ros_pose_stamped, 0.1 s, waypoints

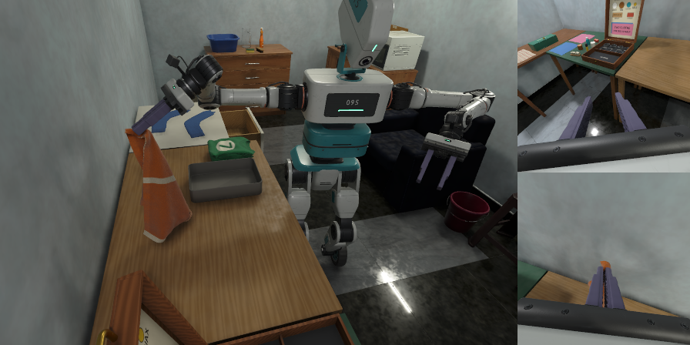R 429 -716 1222, 33 -78 -54, -92 -39 1, 4. L 475 176 1047, 65 -54 -53, -64 -77 0, 50. Base. Camera 1169 -435 1592, -81 7 -58, 6 100 2
right_pose: {position: {x: 0.4295, y: -0.7157, z: 1.2220}, orientation: {x: 0.733, y: -0.482, z: 0.399, w: 0.268}}
right_gripper: {position: 0.0044}
left_pose: {position: {x: 0.4749, y: 0.1759, z: 1.0467}, orientation: {x: 0.823, y: -0.298, z: 0.456, w: 0.164}}
left_gripper: {position: 0.0497}
base: {forward: 0.0000, left: 0.0000, turn_left: 0.000}

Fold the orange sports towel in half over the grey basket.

right_pose: {position: {x: 0.4009, y: -0.7317, z: 1.2220}, orientation: {x: 0.723, y: -0.496, z: 0.393, w: 0.276}}
right_gripper: {position: 0.0031}
left_pose: {position: {x: 0.4750, y: 0.1744, z: 1.0467}, orientation: {x: 0.822, y: -0.301, z: 0.455, w: 0.166}}
base: {forward: 0.0009, left: 0.0000, turn_left: 0.030}
